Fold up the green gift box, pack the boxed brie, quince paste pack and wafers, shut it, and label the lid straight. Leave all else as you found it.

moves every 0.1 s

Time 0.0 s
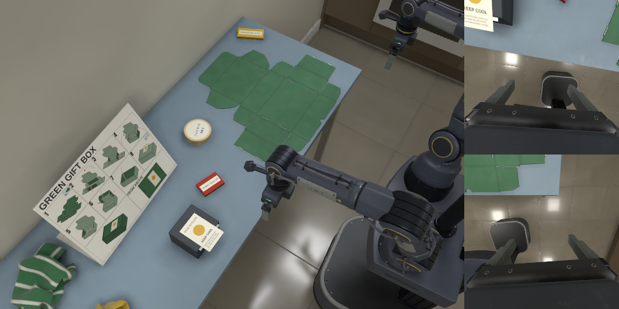C558 R648776532500600500548500587110e693702469 L532782387500600500548500587110e595706343

R501499499 L501499499
R501497499 L501497499
R501490499e500491500 L501490499e500491500
R500481499e500482500 L501482500e499482500
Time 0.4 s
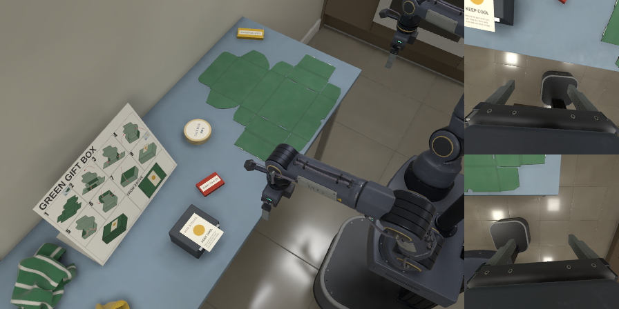C558 R648773532500600500548500588110e693701469 L532779387500600500548500587110e595705343

R500474500e500477500 L500475500e500477500
R501474500e500478500 L500474499e500478500
R501475499e500479500 L501475499e500478500
R501477499e500478500 L501476499e500478500
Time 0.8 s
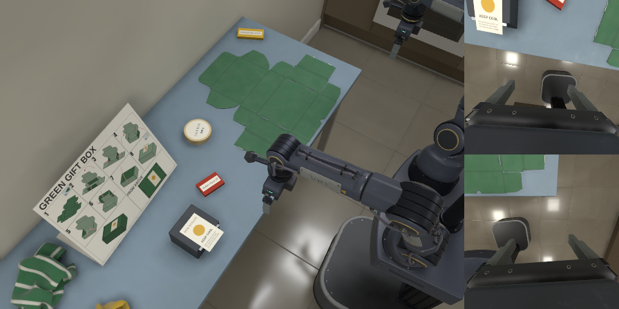C558 R648762532500600500548500587110e693692469 L532769387500600500549500587110e595695343

R501480499e499479501 L501480499e499479501
R500486499e499479501 L500485499e498480501
R501494499
hold
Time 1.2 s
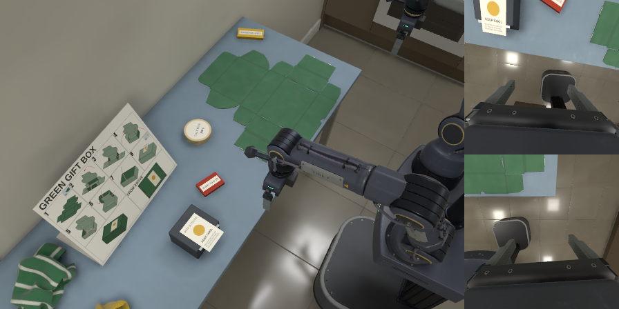C558 R648758532500600500548500587110e692684469 L532764387500600500548500587110e594687343

hold
hold
hold
B501499500
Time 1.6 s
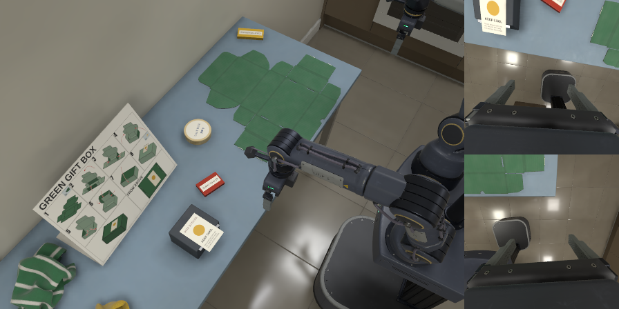C558 R648758532500600500548500587110e692684469 L532764387500600500548500587110e595688343

B506492498
B513480494
B521467490
B527458488
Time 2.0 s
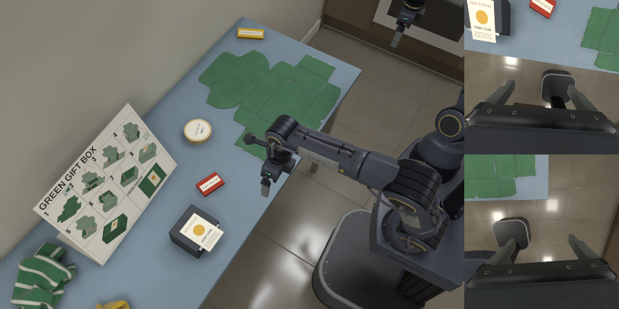C558 R649757540500600500550500587110e693684478 L531764398500600500550500587110e593688353

B532452486
B534448485
B533450485
B530454486
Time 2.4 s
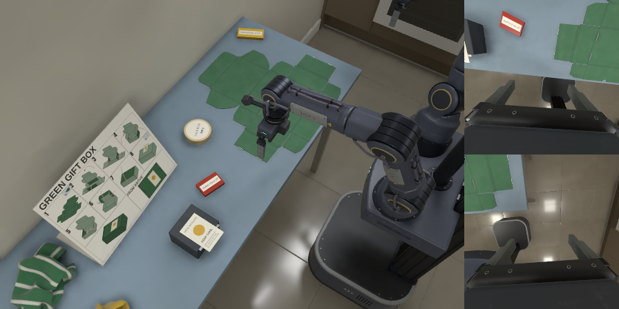C558 R655758570500600500554500584110e695684502 L530764433500600500554500584110e590688382

B525462488
B519471492
B511483495
hold
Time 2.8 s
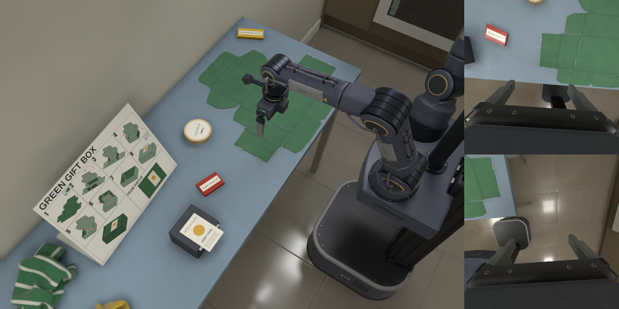C558 R658758583500600500556500583110e697684516 L530764449500600499556501583110e589688399

hold
hold
hold
hold
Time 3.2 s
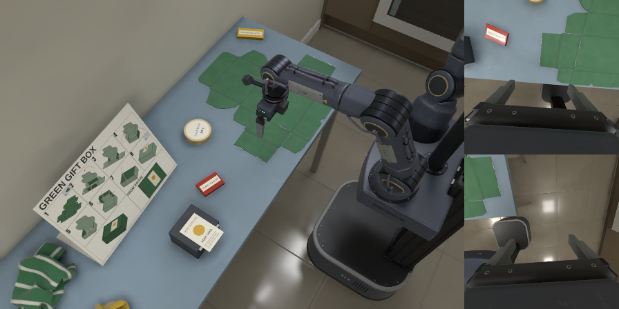C558 R658758582500600500556500583110e697684516 L530764448500600500556500583110e589688399

hold
hold
hold
L500500501500502500500
L500503507499506500500
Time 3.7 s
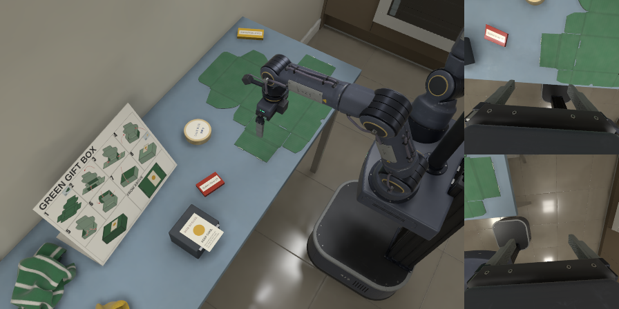C558 R658758582500600500556500583110e697684516 L530764449500600499557500582110e589688399

L499507516498512500500
L498511525498519501500e481510513
L499515533498526501500e475514515
L500520541498531500500e471519519
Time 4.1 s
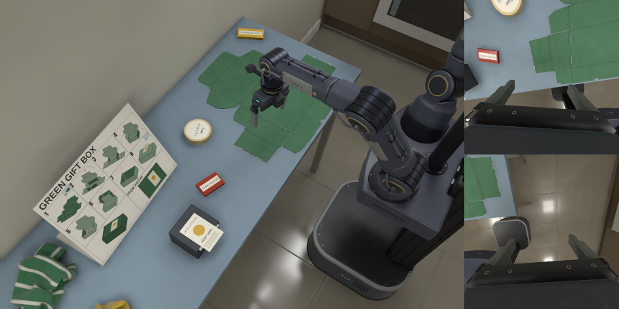C558 R658758582500600500556500583110e697684516 L529769458499600496576503565110e582691404

L502523549499535499500e467524524
L504526553501537498500e465529524
L507526554504538498500e466533522
L510526555506538497500e466539522
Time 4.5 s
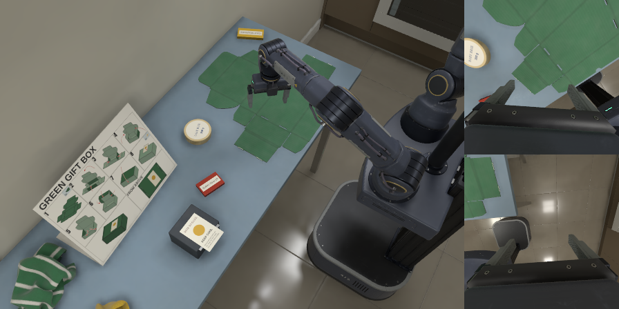C558 R658758582500600500556500583110e697684516 L531781483501600499600500510110e567703414

L511525554508536497500e468542520
L510522549510532497500e472542517
L510519545512530497500e475543514
L508515537512525497500e479541511
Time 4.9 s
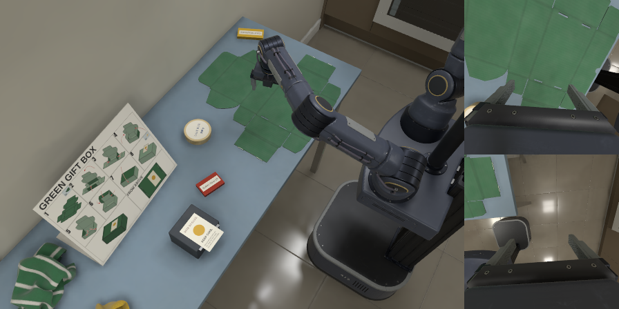C558 R658758582500600500556500583110e697684516 L535790504508599511593497464110e555721422

L506512530511520498500e483537509
L504510523509515498500e487532507
L503507517507510498500e492523505
L502504510505506499500e495516503
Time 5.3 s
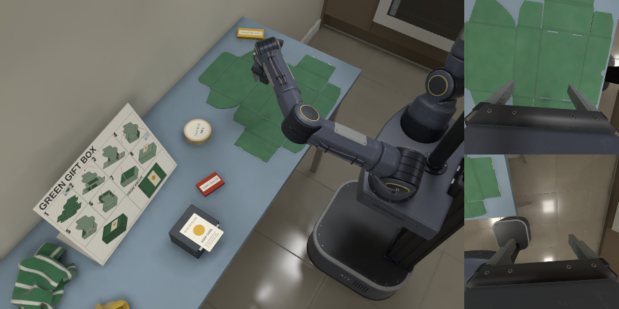C558 R658758582500600500556500583110e697684516 L537794513514597520584499446110e550734425

L502502504503503500500
L501500500501501500500
hold
hold
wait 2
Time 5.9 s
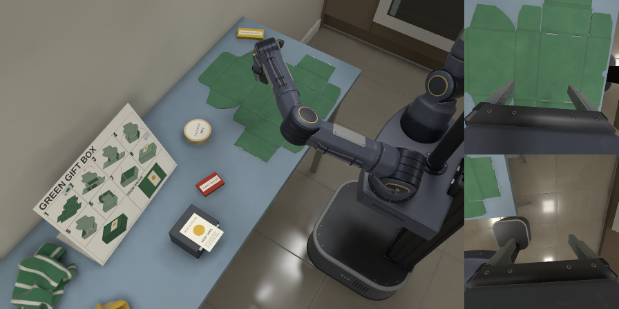C558 R658758582500600500556500583110e697684516 L537794514514597521583500444110e549736425

hold
L501499498
hold
hold
L500499499
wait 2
R497502498500498499500
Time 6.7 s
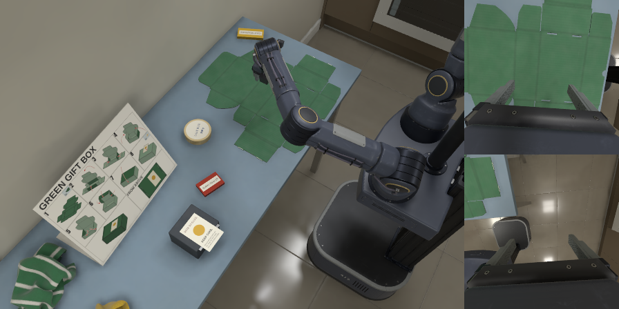C558 R658758582500600500556500583110e697684516 L537794514514597521583500444110e549736425

R489508495499495498500
R477516489498490496500
R465524483497484494500
R455532475497478492500e480508528
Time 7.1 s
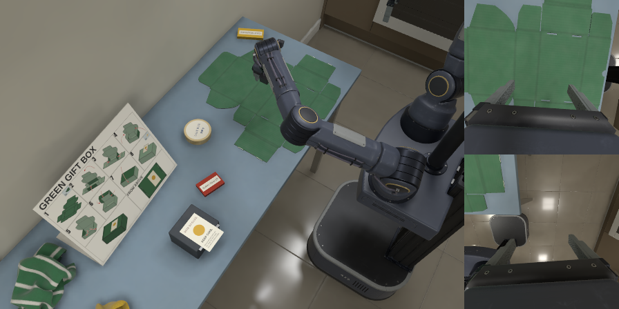C558 R649764578506600497543500590110e693686521 L537794514514597521583500444110e549736425

R448537467497473492500e476512532
R444540457497469493500e471516534
R442541447498465494500e466519534
R442540437498462496500e461523533
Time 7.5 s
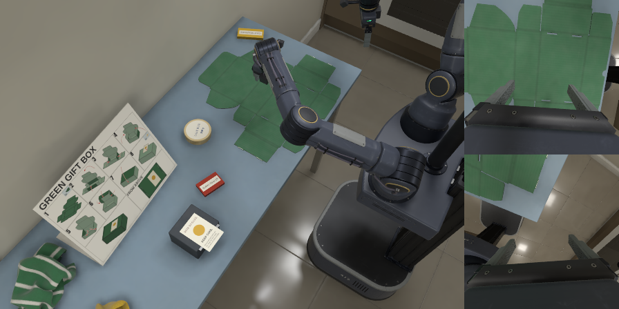C558 R629779565517599498508501600110e682692534 L537794514514597521583500444110e549736425

R445536429498462499500e458526530
R451531424497462502500e458528526
R459525423496464505500e460528522
R466519423495466507500e461528518
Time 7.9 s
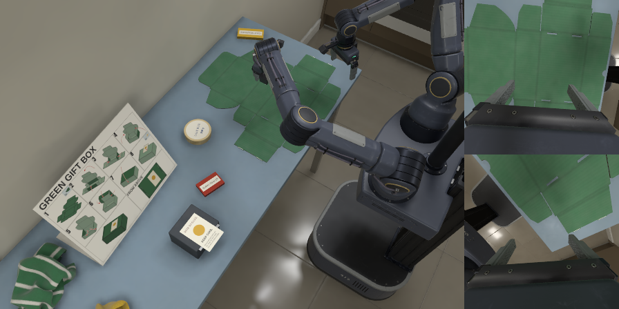C558 R605795531516599505448504585110e664703545 L537794514514597521583500444110e549736425

R474512429495471509500e466526513 L501499499
R482507438495477509500e472524509
R488504448495482508500e477521506
R493501464496487505500e483515504
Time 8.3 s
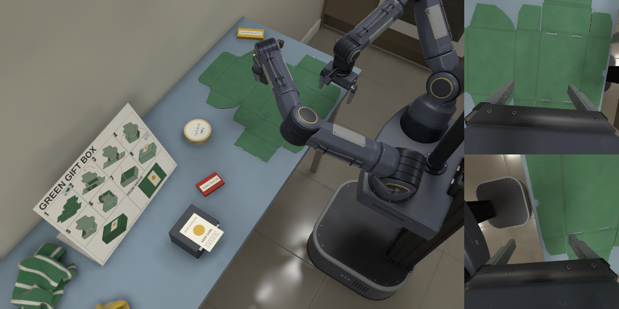C558 R596799507504600503423501563110e651713549 L537794513514597521583500444110e549736425

R496499480497492503500e490509502
R499499492e497504501
R501500498e500502501
Re500501501
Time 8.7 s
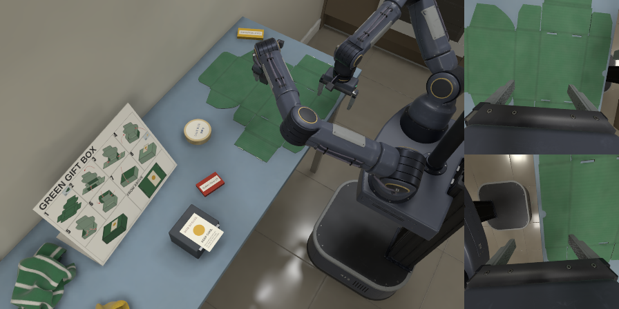C558 R595799499500600500417500555110e649715550 L537794513515597521583500444110e549736425

hold
hold
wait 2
R502499499
hold
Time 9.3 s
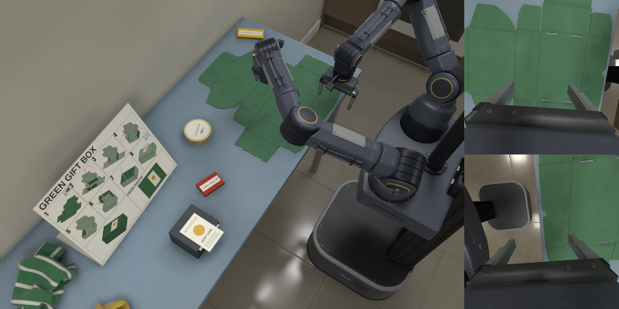C558 R595799499500600500417500556110e649715550 L537794513515597521583500444110e549736425

hold
hold
R501506499500500500460 L501512498500500500470
R501513498500500500460 L502526496
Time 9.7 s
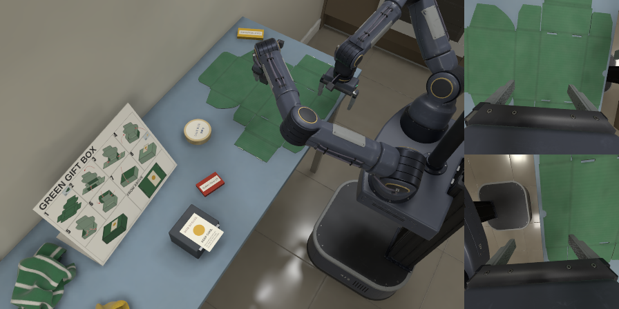C558 R595799499500600500417500556110e649715550 L537794513514597521583500444110e549736425

R501517497500500500460 L503539495
R501516497501500501460 L503542495e493522495
R502516497500500501460 L503539495
R502516497500500500460 L502531496
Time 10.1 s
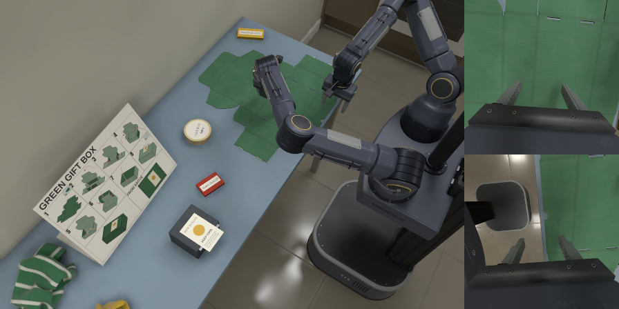C558 R595807498500600500417500556063e646718550 L538813511515597521583500444080e546744423

R502516498500500500460 L501520498
R501516498500500500460 L501513499
R501516497500500500466e491512502 L501510499
R502517497e491512502 L501510499
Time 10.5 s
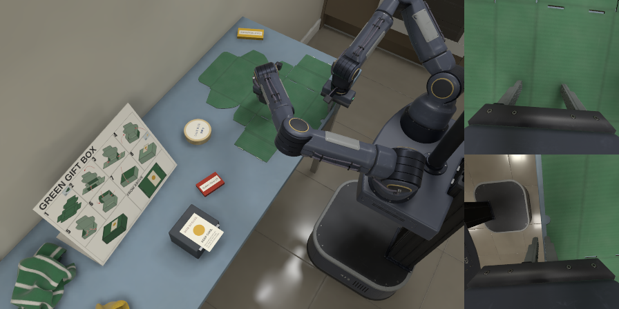C558 R596813497500600500417500556013e642721550 L538819511515597522583500444080e545747423

R501515498e493510502 L501511499500500500500
R501512499
R500510500
R500509500
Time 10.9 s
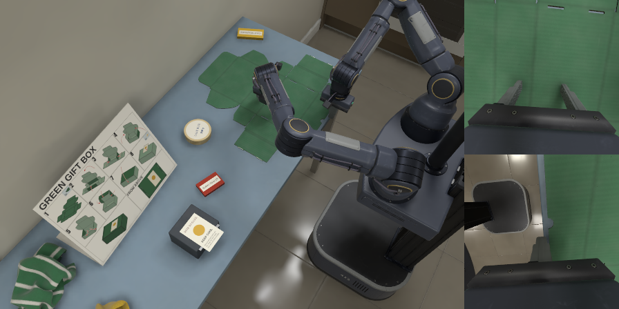C558 R596820497500600500417500556000e639725550 L538819511515596522583500444080e545747423

R497505502
R495504504
R492504505
R490504507
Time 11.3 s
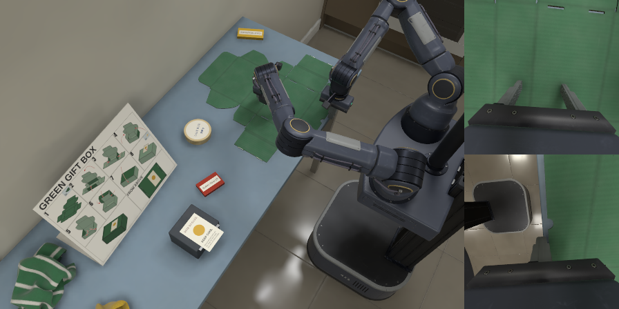C558 R596820497501600499417501555000e639725551 L538819511515596522583500444080e545747423

R491503507
R493501505502500503500
R495497504505501508500
R494491504509501514500
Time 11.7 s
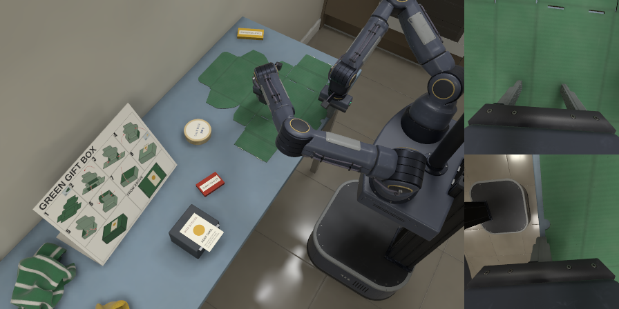C558 R594820498498600502417497555000e639724550 L538819511515596522583500445080e545747423

R493485504511500517500e506476488
R492482504511500517500e506478488
R488480507509500515500
R484479509507500510500
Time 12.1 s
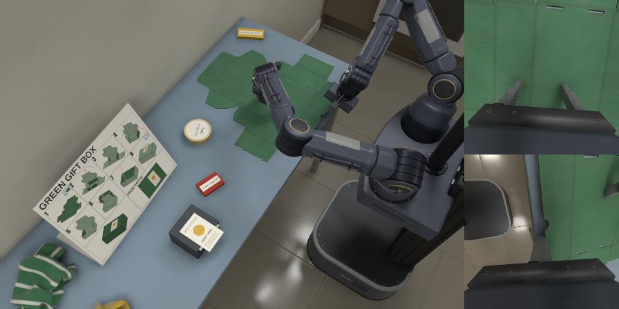C558 R593815499479597514420475554000e642715545 L538819511514596522584500445080e545747423

R480480512502500503500
R477483514497500496500
R475487515493500491500
R478492514491500487500
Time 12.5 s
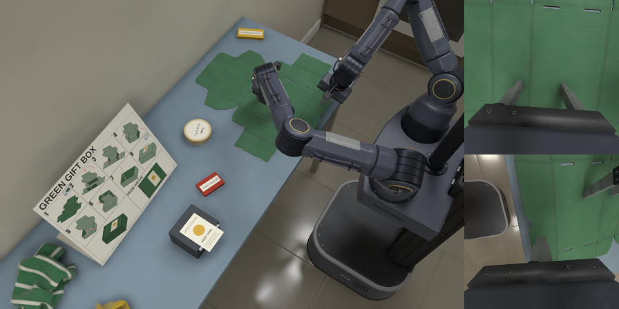C558 R585807504482598513419478554000e644715547 L537819511514596522583500445078e545747423

R483493511490500486500
R483495511491500487500
R479500514494500492500e486522506
R477506515
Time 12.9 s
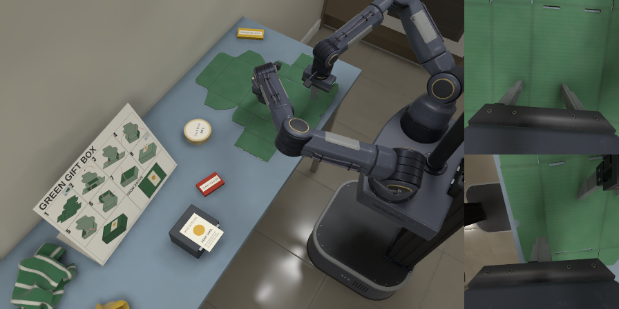C558 R578805509499600501417498556000e639723550 L537819511514596522583500445078e545747423

R479512515
R482514512
R489510507
R497504502500500500500
